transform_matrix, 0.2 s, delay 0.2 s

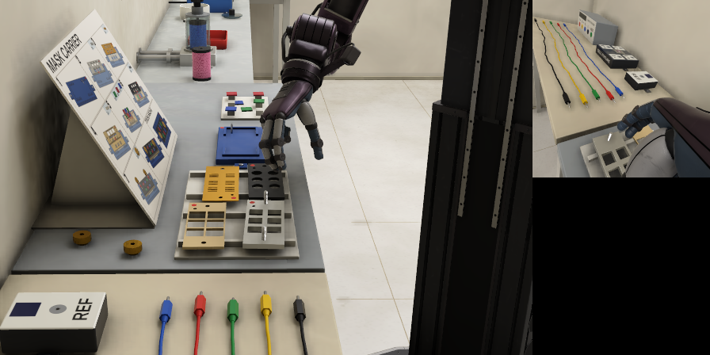R 462 -45 124, 7 39 -92, 99 -10 3, 67, tips 13 0 105, 20 79 105, 5 79 105, -8 34 56, -18 33 50. Base. Camera 1250 627 522, -67 -63 -38, -69 73 1
matrix: 0.082 0.994 0.072 0.462 0.915 -0.104 0.391 -0.045 0.396 0.033 -0.918 0.124; gripper: 0.067; thumb: 0.013 0.000 0.105; index: 0.020 0.079 0.105; middle: 0.005 0.079 0.105; ring: -0.008 0.034 0.056; little: -0.018 0.033 0.050
base: 0.000 0.000 0.000

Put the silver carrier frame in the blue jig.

matrix: 0.237 0.970 -0.048 0.478 0.943 -0.218 0.252 -0.037 0.234 -0.105 -0.966 0.114; ring: -0.008 0.033 0.056
